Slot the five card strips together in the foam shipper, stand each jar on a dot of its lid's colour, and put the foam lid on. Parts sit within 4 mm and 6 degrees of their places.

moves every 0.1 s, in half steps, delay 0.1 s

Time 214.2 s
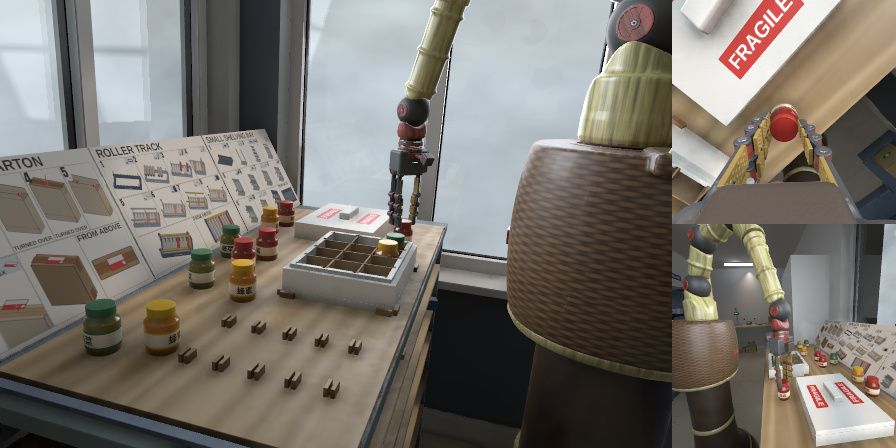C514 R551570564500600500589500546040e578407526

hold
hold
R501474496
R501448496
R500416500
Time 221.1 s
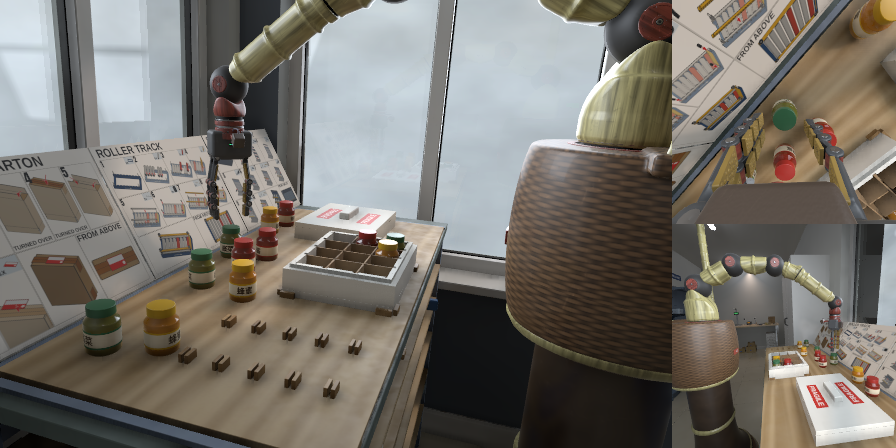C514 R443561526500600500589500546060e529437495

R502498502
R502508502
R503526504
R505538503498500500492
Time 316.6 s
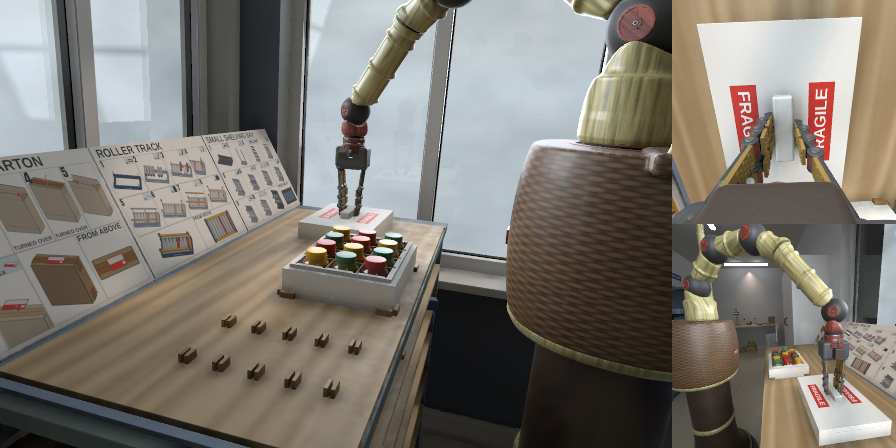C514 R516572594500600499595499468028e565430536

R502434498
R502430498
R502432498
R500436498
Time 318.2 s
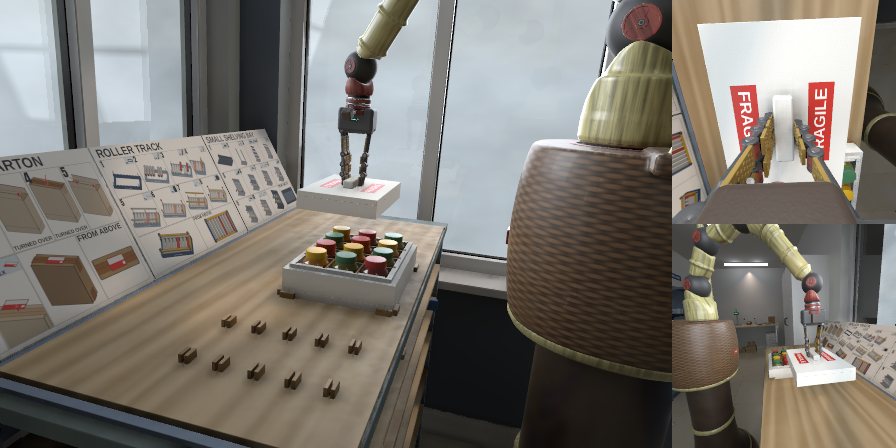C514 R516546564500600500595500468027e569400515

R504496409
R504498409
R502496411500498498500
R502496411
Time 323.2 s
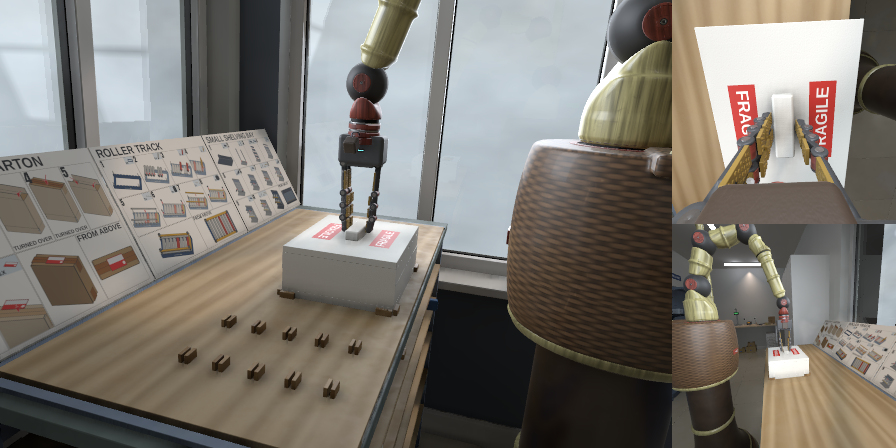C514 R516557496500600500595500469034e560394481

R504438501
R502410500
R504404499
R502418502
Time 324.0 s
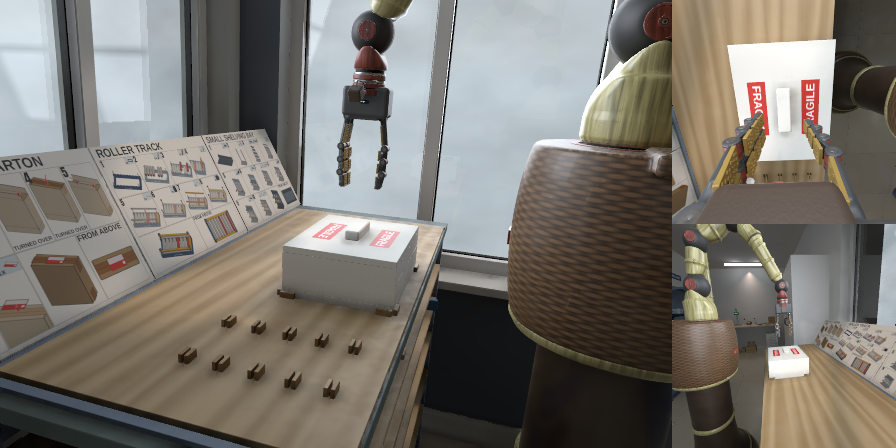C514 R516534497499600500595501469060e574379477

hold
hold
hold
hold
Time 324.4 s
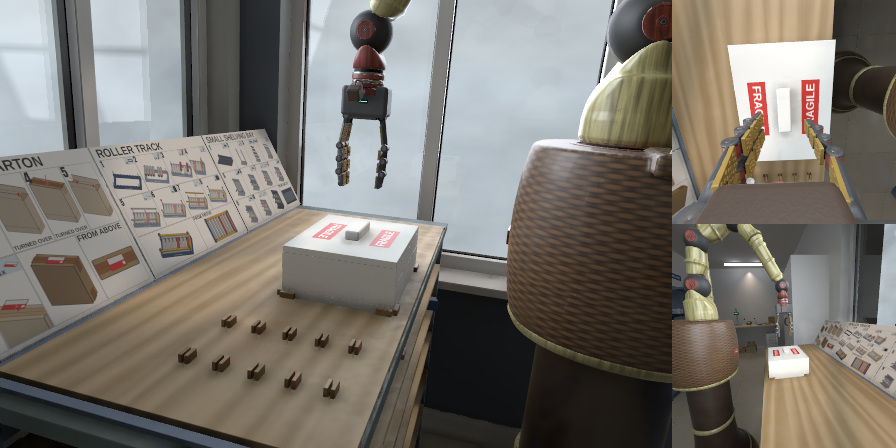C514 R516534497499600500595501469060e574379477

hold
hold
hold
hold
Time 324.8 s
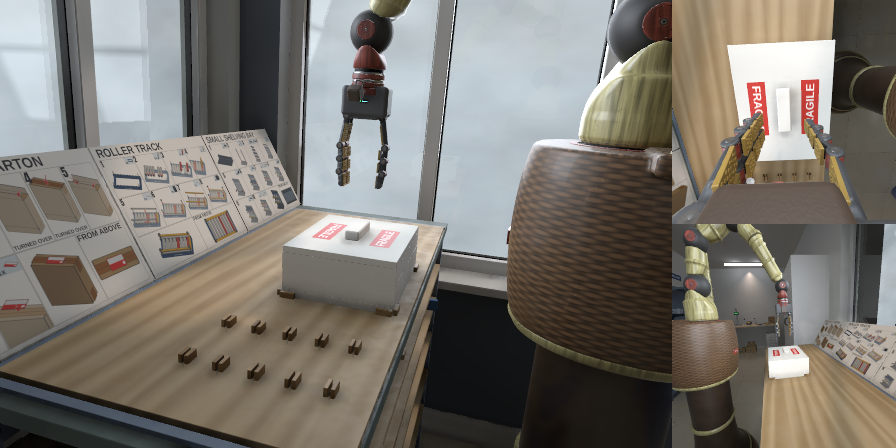C514 R516534497499600500595501469060e574379477

hold
hold
hold
hold
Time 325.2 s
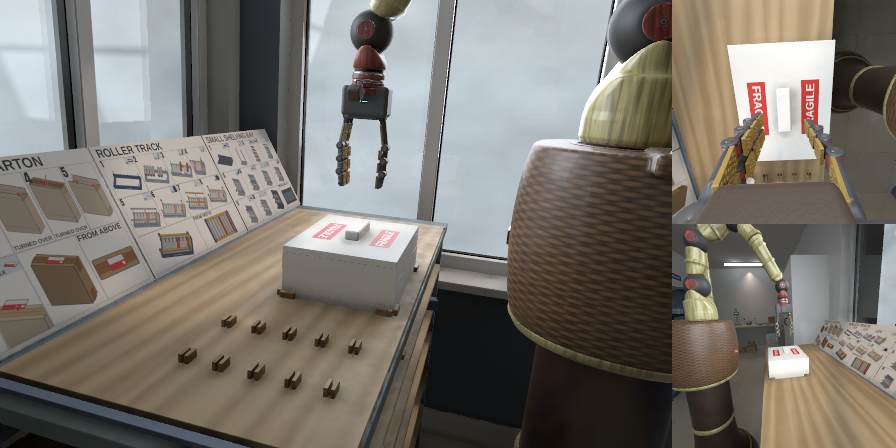C514 R516534497499600500595501469060e574379477

done
